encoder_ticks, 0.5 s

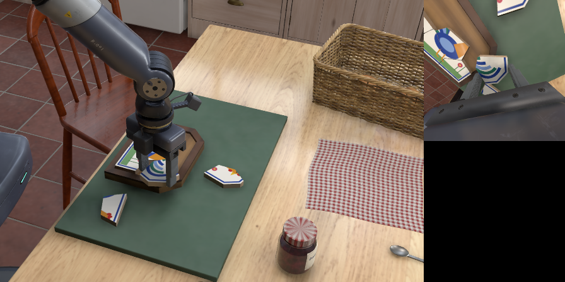R joints -20 38 101 0 41 -43, 438 139 77, 1 0 -100, 89 -45 0, 62. Torso joints 479. Base. Camera 681 -682 849, -13 77 -63, 98 19 3
1819,2476,3192,2048,2520,1559,62,479,0,0,2048

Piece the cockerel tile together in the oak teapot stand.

1742,2509,3127,2051,2552,1164,56,479,0,0,2048
